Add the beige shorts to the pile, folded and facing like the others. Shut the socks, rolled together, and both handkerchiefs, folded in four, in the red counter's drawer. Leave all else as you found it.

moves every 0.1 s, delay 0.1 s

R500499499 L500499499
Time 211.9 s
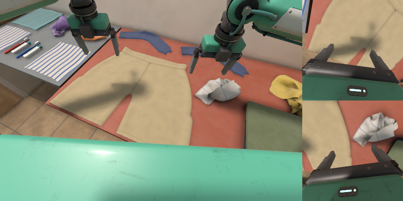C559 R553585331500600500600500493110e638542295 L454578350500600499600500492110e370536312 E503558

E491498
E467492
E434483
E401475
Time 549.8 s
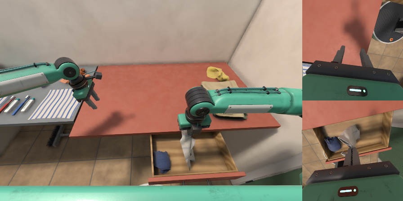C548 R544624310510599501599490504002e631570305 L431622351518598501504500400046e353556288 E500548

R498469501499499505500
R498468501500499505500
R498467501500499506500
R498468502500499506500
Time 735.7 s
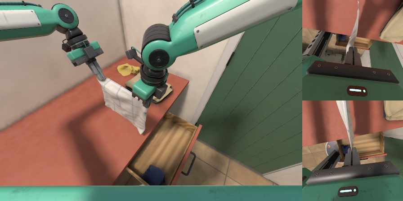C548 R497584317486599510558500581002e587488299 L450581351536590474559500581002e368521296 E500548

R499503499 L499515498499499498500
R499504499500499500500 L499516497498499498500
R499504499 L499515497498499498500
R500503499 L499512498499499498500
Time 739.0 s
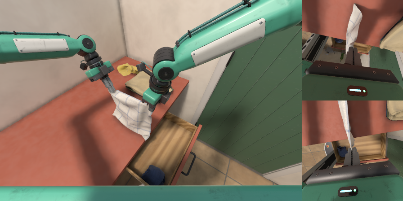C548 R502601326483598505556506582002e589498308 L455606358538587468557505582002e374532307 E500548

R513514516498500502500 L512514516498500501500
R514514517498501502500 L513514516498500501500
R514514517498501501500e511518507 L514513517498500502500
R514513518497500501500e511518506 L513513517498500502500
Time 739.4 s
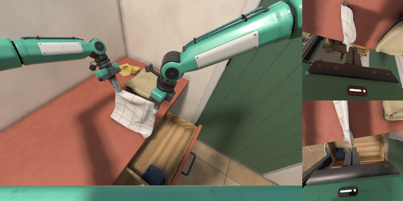C548 R507608333480598502557510582002e596506311 L460612366537586465556509582002e382538315 E500548

R514514517497500502500 L512513516498500502500
R513514517498500502500 L512513516498500502500
R513514517499500501500 L513514516498500502500
R513514517498500501500 L512514516498500502500
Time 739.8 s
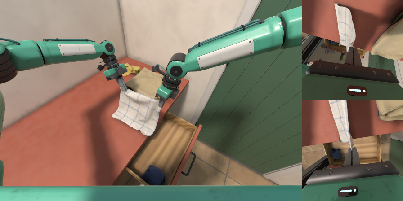C548 R513614341478597498556514582002e601513313 L465618373534586462556514582002e392543322 E500548

R513515517498500501500 L512514516
R512515517499500501500 L512514516499500501500e529515514
R512515517499500502500e510524505 L511514516498500501500e532515514
R512514516498500502500e513529505 L511514515498500502500
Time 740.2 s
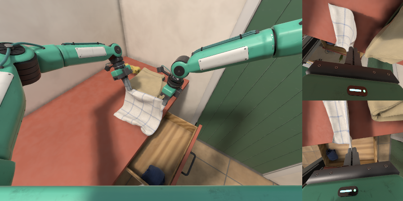C548 R518621349476597496555517581002e605522315 L471625381533585459556517581002e403549327 E500548

R512513514e509527505 L510512513
R510511511499501501500 L508510511499500501500e524519507
R506508507 L505507507e517521506
R504505505499500500500 L503505504e513517504
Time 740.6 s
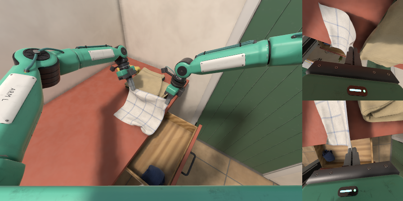C548 R522626355474596493556521581002e609531316 L474630386531585457556520581002e413554331 E500548

L501502502
L500501500500500501500
hold
hold
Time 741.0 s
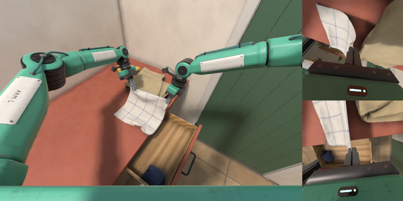C548 R523627356474596493555521581002e609533317 L475631388531585457556521581002e416558332 E500548

hold
hold
R499499499 L498499499
hold
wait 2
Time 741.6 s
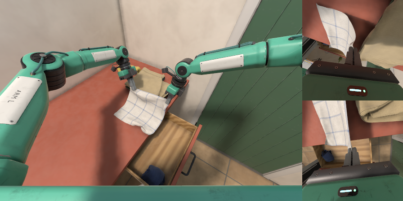C548 R523627356474596493555521581002e609533317 L475631388531585457555521581002e416558332 E500548

R500499499
hold
R499498498 L499498498
R498496495501500500500 L497496495
R496492492 L495493492501500499500
R493488488501500499500 L493489489
R491485485501500499500 L491486485502500499500
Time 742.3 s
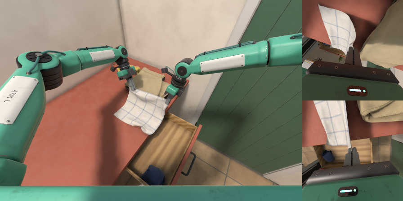C548 R522626355474596493555521581002e609531316 L474630387531585457556521581002e413557331 E500548

R489482481502500499500 L490483482502500499500
R488480479502500498500e493480497 L489480480502500499500
R487479477502500498500e490478497 L488479478502500499500
R487480477502500499500e491482497 L488480478502500498500
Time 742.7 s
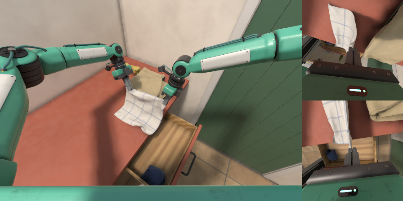C548 R518619348476597496556517581002e607524315 L470623379533586460556517581002e401551327 E500548

R488480477502500499500e492482496 L488481478502500498500
R488480477502500498500 L488481478502500498500
R488480476503500498500 L488481477503501498500
R488481476503500498500 L488482477503501499500
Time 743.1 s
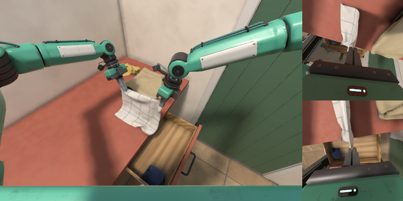C548 R512611338479598499556513582002e603515313 L465616370535586463556513582002e389545320 E500548

R488480476502500499500 L489482477502500499500e479488483
R488480476502500499500 L489482477502500498500
R489480476503500498500e486479492 L489481478503500498500
R489479478503500498500e485478491 L489480479503500498500
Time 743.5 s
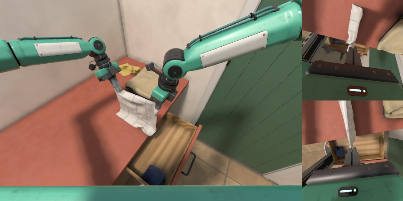C548 R508604330481598503557509582002e599507310 L461609362537586466556508582002e378540312 E500548

R489478479502500498500 L489478480503500498500
R490478480502500498500 L490478481
R492480484502500499500 L491481484502500499500
R494483488502500499500 L493484487502500499500
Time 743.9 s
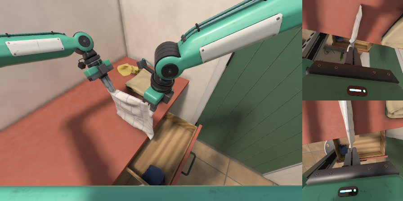C548 R502594320485599507557503582002e594497306 L455600353540587470556503583002e369536304 E500548

R496487491 L496487491
R497491493 L498491494501501500500
R500495496
R501499498501500500500 L500499498500500500500
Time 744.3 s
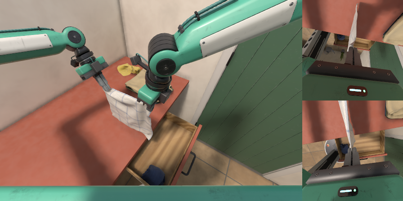C548 R500588316486599509557501582002e591494304 L453594349541587472557500582002e365535299 E500548

R501504499e497499501 L501504499
R501508499e496502503 L501508499
R502512500e497505506 L501512500
R504515502499500501500e499508507 L503514503500500501500
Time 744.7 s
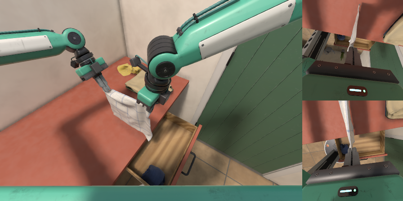C548 R500590316486598510557500582002e590493304 L453596349541587472557500582002e365536299 E500548

R507517508498500501500 L507517508499500501500
R511518513498500502500 L510517513498500502500
R513517517498500502500 L513517517497500502500e521503522
R515516518497500502500 L514516518497500502500
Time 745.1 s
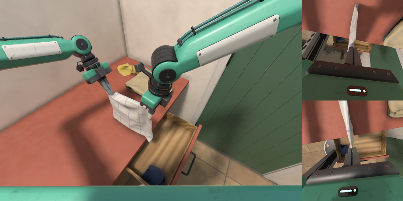C548 R502597320484598507557503582002e592498307 L455603352540587470557503582002e368539304 E500548

R514515516 L513514517498500502500
R513514516498500501500 L512513516499500502500
R513513516498500502500 L512513515499500502500
R513514517498500502500 L512513516498500502500
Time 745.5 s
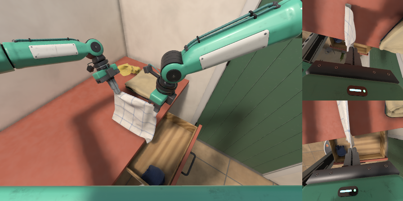C548 R507604327482598503556508582002e598506310 L460610360537586466557508582002e377541312 E500548

R514514517498500501500e511517505 L513512517498500501500
R514514517498500501500e510516504 L513513517498500501500
R513513516498500502500e510517504 L512513516498500502500
R513514517498501502500 L512513516498500502500
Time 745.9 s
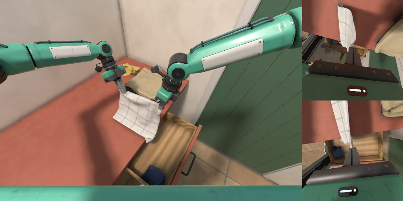C548 R513610335479598500556512582002e604513312 L465616367536586463556512582002e386545319 E500548

R513514517498501501500 L512513516498500502500
R512515516498500501500 L512514516
R512514516 L511513516499500501500
R512514516499500501500 L511513515499500502500e529512513
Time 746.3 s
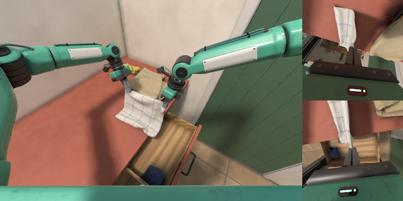C548 R518617342477597497556516581002e608521313 L471622375534585460556516581002e397549325 E500548

R512515516498500502500 L511514515498500502500e531514512
R512515515 L511514515e530516511
R510513513499500501500 L509513513499500501500e527514508
R508509510499500501500 L506509510499500501500
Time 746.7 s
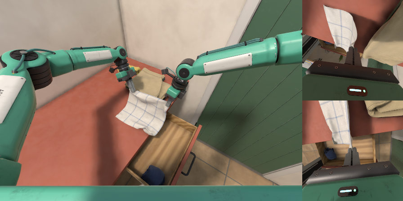C548 R523624350475597494555519581002e611529315 L475629382532585458556519581002e408555330 E500548

R505506507 L504506506499500501500
R504504504499501500500 L503504504
hold
R500499500500500500500
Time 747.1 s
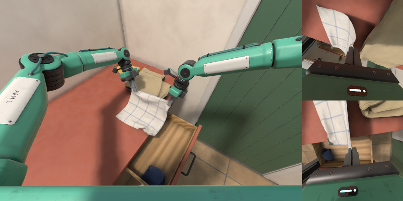C548 R526628354474596493556521580002e612532315 L478632385531585457556521581002e415558331 E500548

hold
R500499499
L500499499
hold
R499499498501500499500 L499499498501500499500
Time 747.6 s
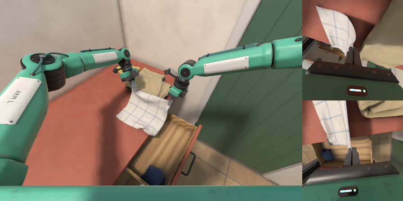C548 R526628354474596493555521581002e612533315 L478632386531585457556521581002e416559332 E500548

R498499497503500498500 L498499497503500498500
R497499495505500497500 L497499496505500498500
R497500494506500496500e495498502 L497500495506500497500
R496501493506500495500e495501503 L496500494507500495500
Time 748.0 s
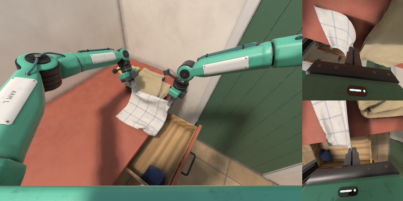C548 R525628353476597497556516581002e611530315 L478633385533586460556516581002e412558331 E500548

R496501493507500495500e491499504 L495501494507500495500
R495501492508500495500e491498504 L495501493508500495500
R494502491509500495500e491501505 L495501492509500494500
R494502491509500494500e487499506 L494501492509500494500
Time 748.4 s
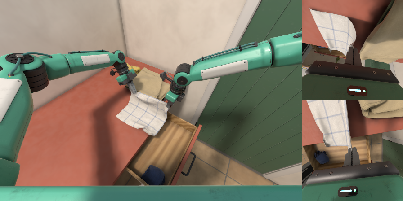C548 R524628351484598507557504582002e608529316 L476633383539587469557503582002e402556327 E500548

R494502491508500494500e483494506 L494502492508500495500
R494503490508500494500e483493506 L494503491508500495500
R493504489508500495500e484504508 L494503491508500494500
R493504489508500495500e486511509 L494504491508500494500
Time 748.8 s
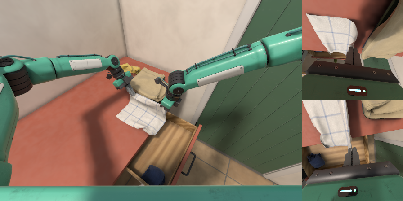C548 R521630347492598519556488582002e602527318 L474634379546586480556488582002e391556323 E500548

R493505489508500494500e484507509 L493505490508500494500
R492506488509500494500 L493505490508500495500
R491507487509500494500 L492506489509500495500
R491508486508500495500 L492507488509500495500e481505486
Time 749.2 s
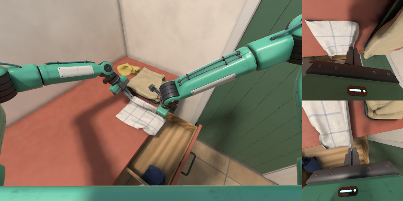C548 R517632343500595531555474580002e595529322 L471637376554584490555474580002e381559317 E500548

R491509485508500495500 L491508487508500494500
R491510485508500494500 L491509487508500494500
R490511484508500494500 L490511486508500495500
R489514483508500494500 L490513485508500495500
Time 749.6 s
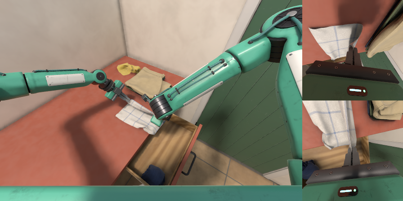C548 R513635337508590542552460576002e582530326 L467640371561579501552460575002e372561310 E500548

R489515483508500494500e457514509 L490514485508500494500
R489515483508500495500e457516507 L490514486508500495500
R490515484508500496500e460518504 L491514487508500496500
R492514486506500496500e467518502 L493513488507500496500
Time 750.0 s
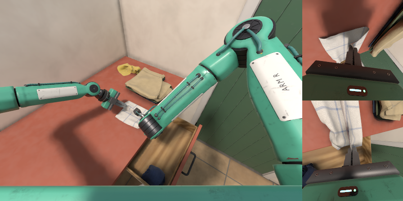C548 R508643331515584553548447570002e565537330 L462647365567573510548447570002e364567302 E500548

R494511489505500497500 L494510491505500497500
R496507492504500498500 L496506493503500498500
R498505494502500498500 L498505495502500498500
R500502497501500499500
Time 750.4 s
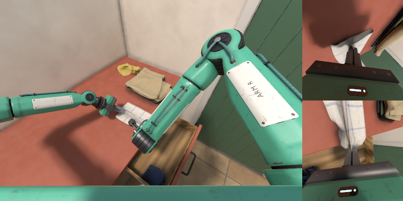C548 R505648326519578559545440566002e553544331 L459652361571569515545440566002e360572296 E500548

L500500498
R501499499
hold
hold
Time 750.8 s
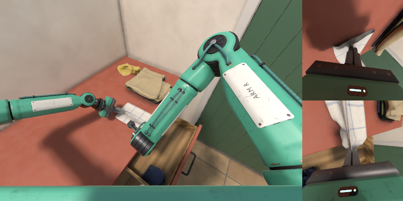C548 R505649326520578560545439565002e552545331 L459653360572568515545439565002e359573295 E500548

hold
R502500499 L502498500
hold
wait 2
L501499499500500500510
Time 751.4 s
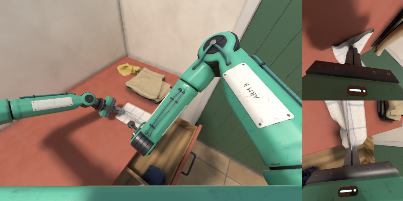C548 R505649326520578560545439565002e552545331 L459653360571568515545439565002e360573295 E500548

L501498499500500500516
L501497499
L501496499
L497494498
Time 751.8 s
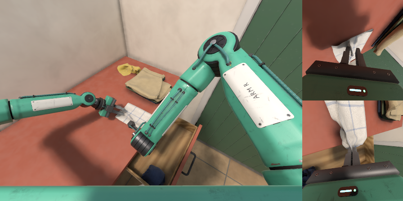C548 R505649325520578560545439565002e552545331 L459652360572568515545439565018e360573295 E500548

L493491497
L489488496
R501499499 L487485495
L483483495
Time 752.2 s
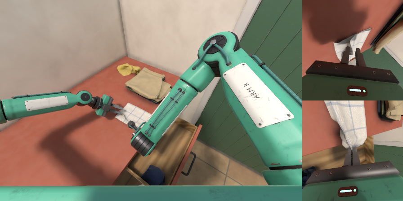C548 R505649325520578560545439565002e552545331 L455648360572568515545439565018e357571292 E500548

L483482495
L489487496
hold
hold
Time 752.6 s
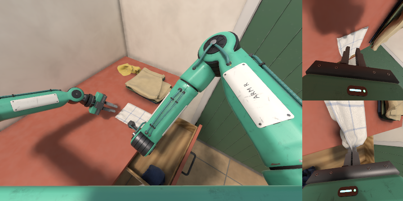C548 R505649326520578560545439565002e552545331 L450642358572568515545438565018e353569286 E500548

hold
hold
hold
R500501498 L500495494
R499503497 L500491490501501500500
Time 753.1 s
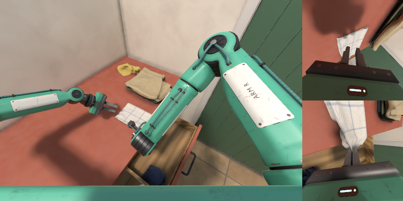C548 R505649326520578560545439565002e552545331 L450643358572568515545439565018e353569286 E500548

R499504496 L500486484501503500500
R499504496500500500510 L499483479500503500500
R500502497500500500508 L499479474500504499500e491491484
R500500498500500500507 L499478469500505499500e490490481
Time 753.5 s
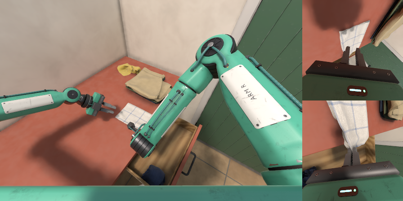C548 R504651325520578560545439565011e551547331 L449638352572568514546438563018e350567282 E500548

R501498499 L500478466500505499500e490491479
R501497499 L500479465500505499500
R500493496 L500481465500505499500
R498489492 L501483464500505499500
